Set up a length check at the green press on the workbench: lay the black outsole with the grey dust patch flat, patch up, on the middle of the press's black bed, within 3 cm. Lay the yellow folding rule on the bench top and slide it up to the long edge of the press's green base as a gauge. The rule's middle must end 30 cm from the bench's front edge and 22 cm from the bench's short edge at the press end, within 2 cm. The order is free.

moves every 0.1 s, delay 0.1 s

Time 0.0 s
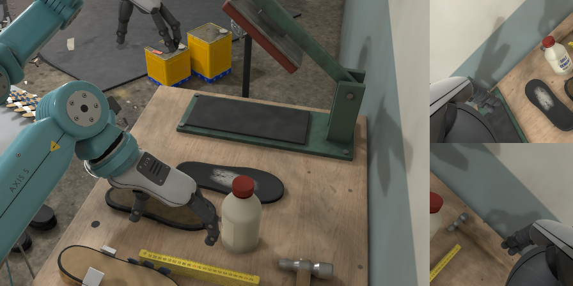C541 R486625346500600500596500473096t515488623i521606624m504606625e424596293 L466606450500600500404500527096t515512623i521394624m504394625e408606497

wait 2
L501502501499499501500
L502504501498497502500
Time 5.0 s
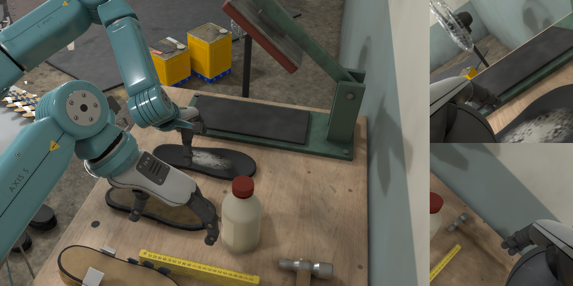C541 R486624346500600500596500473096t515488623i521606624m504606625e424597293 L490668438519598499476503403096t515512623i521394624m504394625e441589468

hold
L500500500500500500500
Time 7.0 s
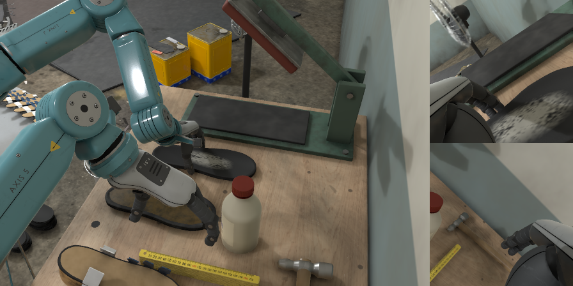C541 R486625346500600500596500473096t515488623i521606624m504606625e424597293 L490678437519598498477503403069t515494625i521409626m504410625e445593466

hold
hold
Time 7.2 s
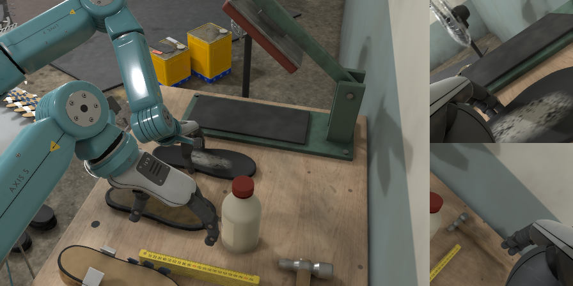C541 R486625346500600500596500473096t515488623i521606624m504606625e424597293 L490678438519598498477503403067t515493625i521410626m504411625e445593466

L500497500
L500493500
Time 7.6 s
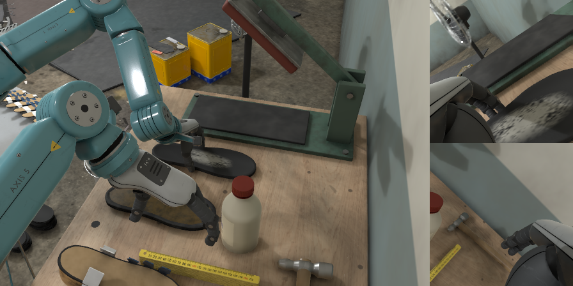C541 R486625346500600500596500473096t515488623i521606624m504606625e424597293 L490676438519598499477503403066t515492625i521410626m504411625e444592466

L505475506
L509475511
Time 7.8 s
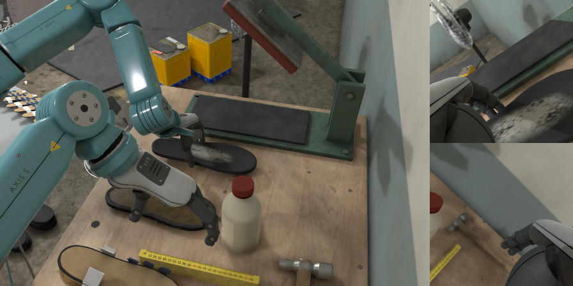C541 R486625346500600500596500473096t515488623i521606624m504606625e424597293 L490670439519598499477503403066t515492625i521410626m504411625e441590468

L511484513
L510493512
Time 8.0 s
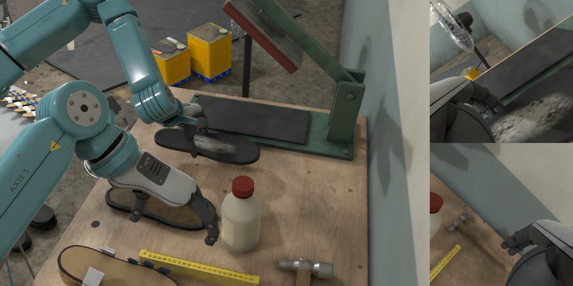C541 R486624346500600500596500473096t515488623i521606624m504606625e424597293 L492667441519598498477503403066t515492625i521410626m504411625e440589469

L506498507
hold
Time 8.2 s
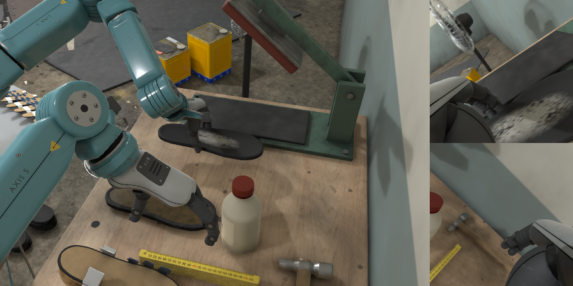C541 R486625346500600500596500473096t515488623i521606624m504606625e424597293 L494666443519598498477503403066t515492625i521410626m504411625e439589471

hold
hold
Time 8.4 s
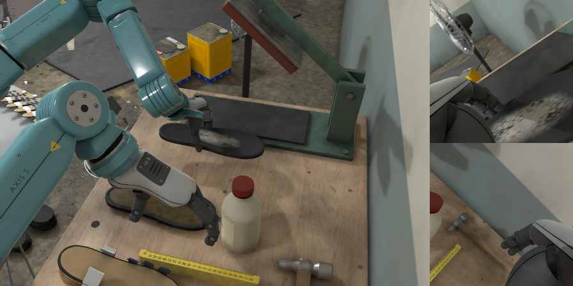C541 R486625346500600500596500473096t515488623i521606624m504606625e424597293 L494666443519598499477503403066t515492625i521410626m504411625e439589471

L505500507
L512500514500501500500
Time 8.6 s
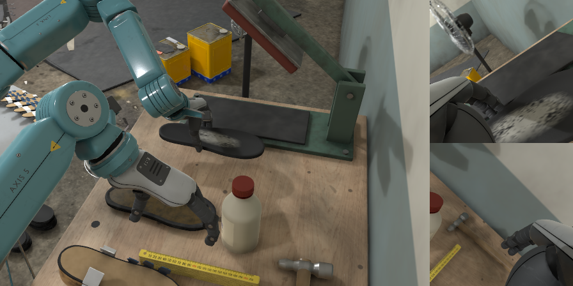C541 R486625346500600500596500473096t515488623i521606624m504606625e424597293 L495666444519598499477503403066t515492625i521410626m504411625e439589471

L520500523
L525500530500501499500
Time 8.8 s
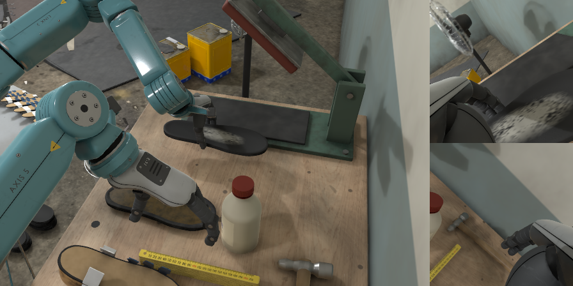C541 R486625346500600500596500473096t515488623i521606624m504606625e424597293 L498666447519598498476503403066t515492625i521410626m504411625e438590472

L528500535
L530500537500501500500
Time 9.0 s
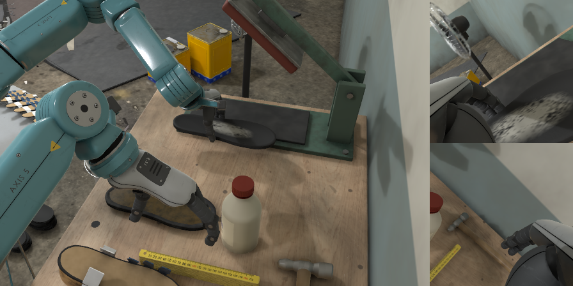C541 R486625346500600500596500473096t515488623i521606624m504606625e424597293 L506666456519598498475503403066t515492625i521410626m504411625e437592474

L531500537
L530501536501501499500
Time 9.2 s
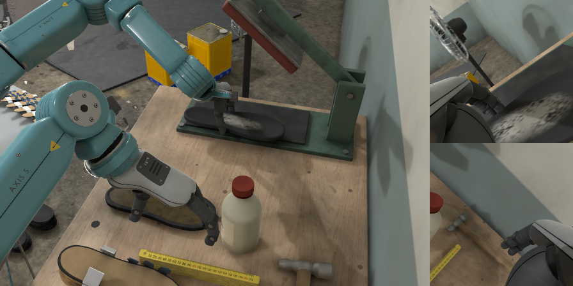C541 R486625346500600500596500473096t515488623i521606624m504606625e424597293 L511666462519598498475503403066t515492625i521410626m504411625e437593474

L526506531501502499500
L520511524
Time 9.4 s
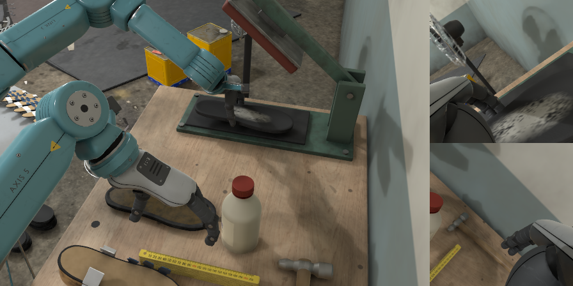C541 R486625346500600500596500473096t515488623i521606624m504606625e424597293 L518668471519598498473503404066t515492625i521410626m504411625e439595474

L512514514
L506513506
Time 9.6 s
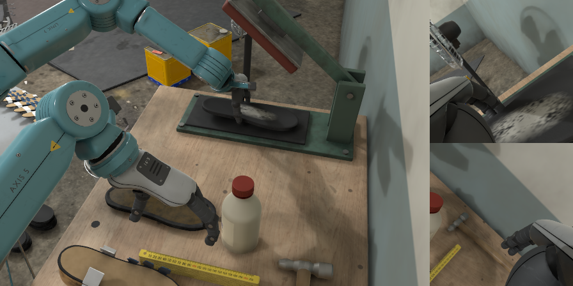C541 R486625346500600500596500473096t515488623i521606624m504606625e424597293 L521671475518598498473503404066t515492625i521410626m504411625e441597473

L502508502500500499500
hold
